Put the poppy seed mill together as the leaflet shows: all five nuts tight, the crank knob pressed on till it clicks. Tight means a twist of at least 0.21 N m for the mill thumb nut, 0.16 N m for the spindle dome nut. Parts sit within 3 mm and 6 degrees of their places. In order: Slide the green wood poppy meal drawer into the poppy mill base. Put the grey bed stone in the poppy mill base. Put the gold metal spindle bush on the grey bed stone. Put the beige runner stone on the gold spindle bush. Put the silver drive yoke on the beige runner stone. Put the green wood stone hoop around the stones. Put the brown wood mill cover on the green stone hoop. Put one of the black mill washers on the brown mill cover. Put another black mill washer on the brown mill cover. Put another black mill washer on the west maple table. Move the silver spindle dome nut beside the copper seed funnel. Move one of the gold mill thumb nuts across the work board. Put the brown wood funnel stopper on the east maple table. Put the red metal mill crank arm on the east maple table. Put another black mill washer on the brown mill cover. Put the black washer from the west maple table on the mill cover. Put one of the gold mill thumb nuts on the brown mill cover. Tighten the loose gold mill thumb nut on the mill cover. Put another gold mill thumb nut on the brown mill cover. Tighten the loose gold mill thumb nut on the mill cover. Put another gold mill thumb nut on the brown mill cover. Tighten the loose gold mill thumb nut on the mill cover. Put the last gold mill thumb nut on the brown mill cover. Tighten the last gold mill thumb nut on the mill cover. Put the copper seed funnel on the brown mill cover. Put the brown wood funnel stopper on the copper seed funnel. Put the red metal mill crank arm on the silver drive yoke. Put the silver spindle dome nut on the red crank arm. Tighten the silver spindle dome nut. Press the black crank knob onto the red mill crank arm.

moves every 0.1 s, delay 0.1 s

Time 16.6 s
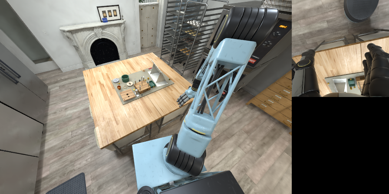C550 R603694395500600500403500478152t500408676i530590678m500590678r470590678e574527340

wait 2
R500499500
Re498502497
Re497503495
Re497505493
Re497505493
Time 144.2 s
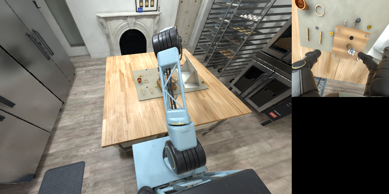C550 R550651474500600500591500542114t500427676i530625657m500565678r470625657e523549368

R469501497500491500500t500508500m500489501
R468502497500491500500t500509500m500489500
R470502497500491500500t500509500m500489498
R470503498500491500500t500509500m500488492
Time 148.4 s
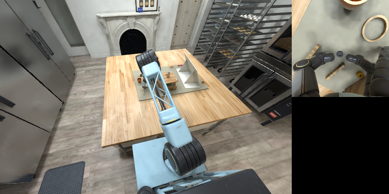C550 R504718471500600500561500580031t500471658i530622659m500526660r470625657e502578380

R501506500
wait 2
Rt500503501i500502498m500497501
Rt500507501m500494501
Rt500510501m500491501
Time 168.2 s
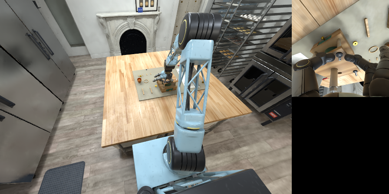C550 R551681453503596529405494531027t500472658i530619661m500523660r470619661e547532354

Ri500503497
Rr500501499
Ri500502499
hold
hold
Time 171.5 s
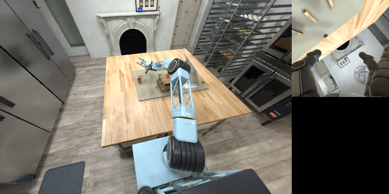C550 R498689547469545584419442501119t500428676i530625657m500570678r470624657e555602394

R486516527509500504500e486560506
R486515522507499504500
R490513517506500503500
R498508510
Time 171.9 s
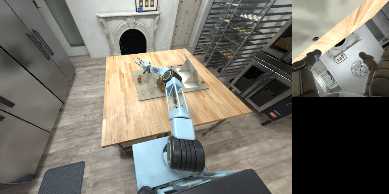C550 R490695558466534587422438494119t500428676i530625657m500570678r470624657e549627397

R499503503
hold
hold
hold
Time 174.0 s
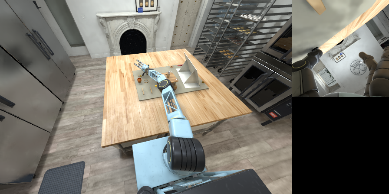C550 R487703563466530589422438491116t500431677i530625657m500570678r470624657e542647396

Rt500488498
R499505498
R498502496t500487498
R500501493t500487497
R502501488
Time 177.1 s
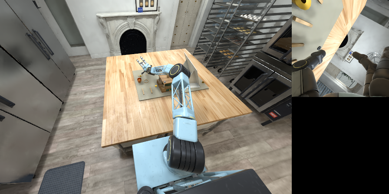C550 R491692544465535587452414515081t500442676i530625657m500546676r470624657e561610395

R492500495480512537500t500509496m500490488
R491500495480513539500t500510491m500490493
R490502495479513540500t500511486m500491497
R489502496479513541500t500511485m500498499
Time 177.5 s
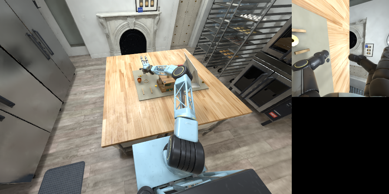C550 R488692542460539583507411545055t500454672i530625657m500532661r470624657e567615394

R489500496480513541500t500510490m500497500
R488500496480513540500t500508495m500498500
R490500497481512538500t500506499
R490500498482511536500t500501502
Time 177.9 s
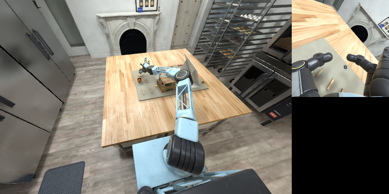C550 R483692541454539580562451561037t500467657i530625657m500527660r470624657e571623394

R492502499484510533500t500495504i500498502m500496499r500497502
R494503500485509529500t500502501i500499500m500499500r500500499
R496504501488508525500t500504499r500501499
R497505501490507520500i500501498
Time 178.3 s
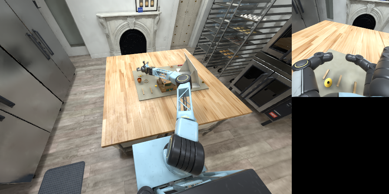C550 R479693540448535578584503555034t500467660i530624658m500525660r470622659e574632393

R498509500493505514500i500503497m500501500
R499509500496503509500i500503497
R500507500
Ri500503497
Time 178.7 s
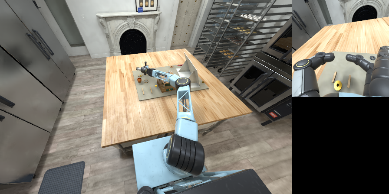C550 R478695540446532578584528546031t500471658i530619662m500525660r470625657e574640392

Ri500503497
R499500499500500500500i500503497
Ri500503497
R500500500i500505496
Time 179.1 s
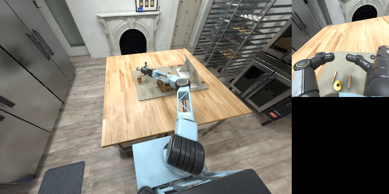C550 R478696540446532578584529546031t500472658i530617664m500526660r470625657e574641392

hold
Ri500506495
Ri500505496
Ri500504496
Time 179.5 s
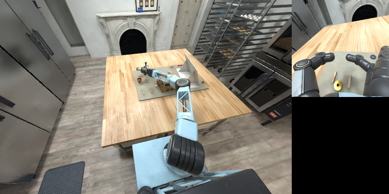C550 R478696540446532578584529546031t500472658i530621661m500526660r470625657e574641392

hold
hold
hold
hold
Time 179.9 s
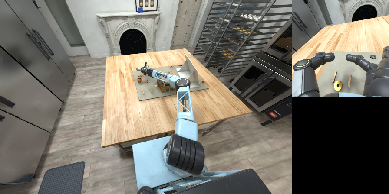C550 R478696540446532578584529546031t500472658i530624657m500526660r470625657e574641392

Re499495500
hold
hold
hold
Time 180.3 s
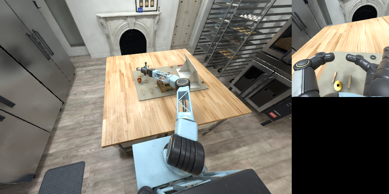C550 R478696541446532578584529546031t500472658i530624657m500526660r470625657e574641392

Re499497501
hold
hold
Re498496502
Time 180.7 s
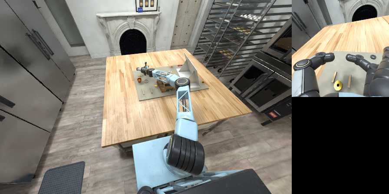C550 R478696540446532578584529546031t500472658i530624657m500526660r470625657e574640393

hold
hold
hold
Re498494501
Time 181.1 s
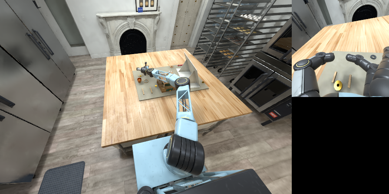C550 R478696540446532578584529546031t500472658i530624657m500526660r470625657e573638393

hold
hold
hold
Re498495501
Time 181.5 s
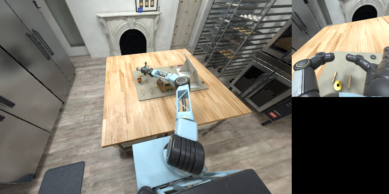C550 R478696541446532578584529546031t500472658i530624657m500526660r470625657e573637393

hold
Re497492501
hold
hold
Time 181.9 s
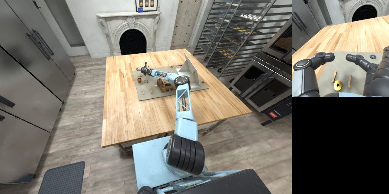C550 R478696540446531578584529546031t500472658i530624657m500526660r470625657e572635393

Re495493503
hold
R499499500e493487502
Re491485503
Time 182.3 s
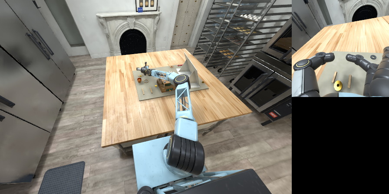C550 R478696540446531578584529546031t500472658i530624657m500526660r470625657e571633394

hold
R500500500
hold
hold
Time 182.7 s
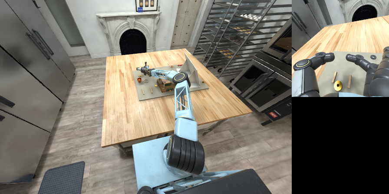C550 R478696540446532578584529546031t500472658i530624657m500526660r470625657e569629394

R499499500
R499499500
hold
hold
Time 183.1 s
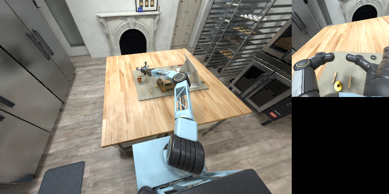C550 R478695541446532578584529546031t500472658i530624657m500526660r470625657e569629394

hold
R498500507
R495501513
R495504515
R498503513
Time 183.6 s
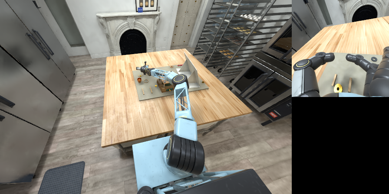C550 R476695543446532578584529546031t500472658i530624657m500526660r470625657e568635394

R500502512
R498503515
R495504518
R495506517
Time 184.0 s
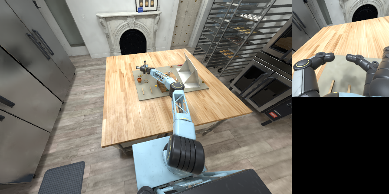C550 R475695549446532578584529547031t500472658i530624657m500526660r470625657e562653393

R497508512
R499510506
R500510502500501500500
R500507501
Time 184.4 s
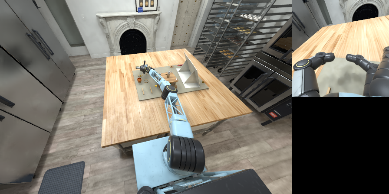C550 R474698555446531578584529547031t500472658i530624657m500526660r470625657e550660393

R500509500
hold
R500506499
R500505499
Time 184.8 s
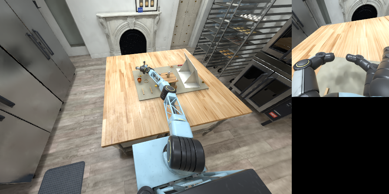C550 R474700555447532579585526546031t500472658i530624657m500526660r470624657e548660393

Rr500501499
hold
hold
Rr500502499
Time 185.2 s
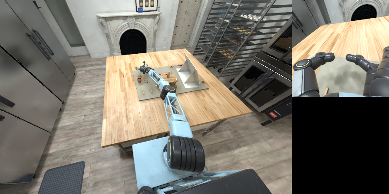C550 R474700556448532579585526546031t500472658i530624657m500526660r470624658e548660393

hold
hold
R501502495r500502498
R503502491
R505501487r500502498
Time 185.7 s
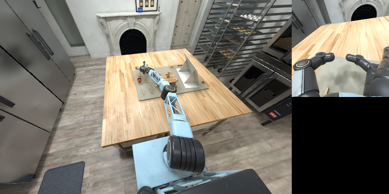C550 R474700555447532579585526546031t500472658i530624657m500526660r470624658e549660393

R505501484
R505501482499500503500r500503498
R505499482
R505499481
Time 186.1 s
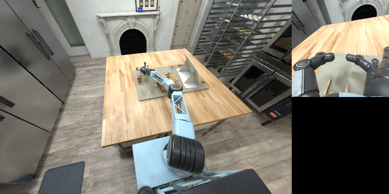C550 R476701548447531579584527546031t500472658i530624657m500526660r470626655e562655392

R505499482
R505500483r500499500e513463502
R505500485r500503497e512474499
R504500491r500502498e507484499
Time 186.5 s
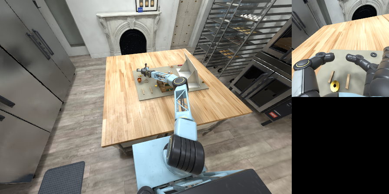C550 R479701541446531578584529546031t500472658i530624657m500526660r470623658e570639394

R501500496r500506494
Rr500502498
Rr500501499
R500500500r500499501
Rr500501498
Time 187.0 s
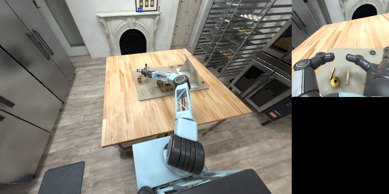C550 R479701539446532578584529546031t500472658i530624657m500526660r470624658e571634394

hold
hold
R500490499r500504496
R500479497r500505495
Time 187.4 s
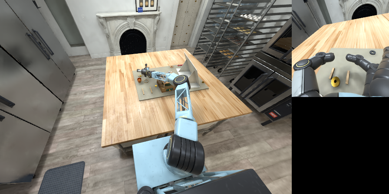C550 R479701539446532578584529546031t500472658i530624657m500526660r470621660e571634394

R501472495r500504496
R502473492r500503497
R502472490
R502471486500499499500r500503497
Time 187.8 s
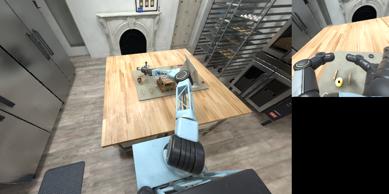C550 R480692537446532578584529546031t500472658i530624657m500526660r470621660e572622394

R501472482499497497500r500503497
R501473479498496496500r500503497
R502475475496496494500r500503497
R502476470496495493500r500503497
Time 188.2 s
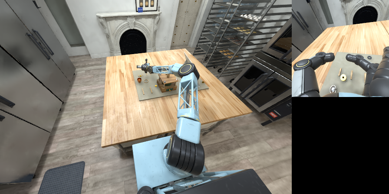C550 R481680530445534576584527548031t500472658i530624657m500526660r470619662e575605391

R502477466495493491500r500503497
R504480464494492490500r500503497
R505480461494491489500
R505481457494490488500r500505496
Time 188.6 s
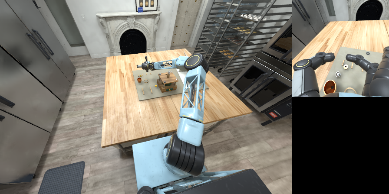C550 R483671516444545570582520553031t500472658i530624657m500526660r470616664e579586384

R508482455493490487500r500506495e524473478
R511483453492490487500r500505496e526477477
R514483451492489486500r500505496e527479476
R515483449491488486500r500505496
